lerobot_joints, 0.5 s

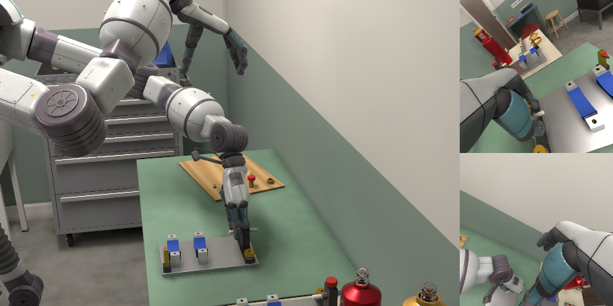R joints 88 37 -50 110 54 -105 54, 700 -123 523, 0 0 -100, 100 0 0, 119, tips 21 -14 152, 30 130 154, 6 130 155. L joints 79 12 -86 65 87 -46 -31, 752 -172 79, 2 2 -100, -22 97 1, 16, tips 21 -33 153, 23 -83 155, 9 -55 93. Torso joints 546. Camera 699 -1644 892, 3 93 -37, 100 -3 -2
{"right_j1.pos": 88.4, "right_j2.pos": 36.9, "right_j3.pos": -50.4, "right_j4.pos": 109.6, "right_j5.pos": 54.2, "right_j6.pos": -104.5, "right_j7.pos": 54.0, "right_grip.pos": 100, "right_thumb_x.pos": 21.3, "right_thumb_y.pos": -13.6, "right_thumb_z.pos": 151.9, "right_index_x.pos": 29.9, "right_index_y.pos": 129.6, "right_index_z.pos": 153.6, "right_middle_x.pos": 5.7, "right_middle_y.pos": 130.3, "right_middle_z.pos": 154.5, "left_j1.pos": 79.2, "left_j2.pos": 11.6, "left_j3.pos": -86.3, "left_j4.pos": 64.8, "left_j5.pos": 86.9, "left_j6.pos": -46.3, "left_j7.pos": -31.3, "left_grip.pos": 13, "left_thumb_x.pos": 21.4, "left_thumb_y.pos": -32.6, "left_thumb_z.pos": 153.1, "left_index_x.pos": 22.9, "left_index_y.pos": -83.3, "left_index_z.pos": 154.9, "left_middle_x.pos": 8.7, "left_middle_y.pos": -54.5, "left_middle_z.pos": 93.1, "t1.pos": 545.6}

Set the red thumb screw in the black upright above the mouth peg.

{"right_j1.pos": 88.3, "right_j2.pos": 36.9, "right_j3.pos": -50.4, "right_j4.pos": 109.6, "right_j5.pos": 54.2, "right_j6.pos": -104.5, "right_j7.pos": 54.0, "right_grip.pos": 100, "right_thumb_x.pos": 21.2, "right_thumb_y.pos": -13.5, "right_thumb_z.pos": 151.9, "right_index_x.pos": 30.0, "right_index_y.pos": 129.5, "right_index_z.pos": 153.6, "right_middle_x.pos": 5.7, "right_middle_y.pos": 130.2, "right_middle_z.pos": 154.5, "left_j1.pos": 80.8, "left_j2.pos": 12.6, "left_j3.pos": -85.5, "left_j4.pos": 67.3, "left_j5.pos": 86.5, "left_j6.pos": -48.1, "left_j7.pos": -29.2, "left_grip.pos": 18, "left_thumb_x.pos": 21.4, "left_thumb_y.pos": -28.6, "left_thumb_z.pos": 153.1, "left_index_x.pos": 21.9, "left_index_y.pos": -87.3, "left_index_z.pos": 154.9, "left_middle_x.pos": 8.6, "left_middle_y.pos": -54.5, "left_middle_z.pos": 93.7, "t1.pos": 545.6}
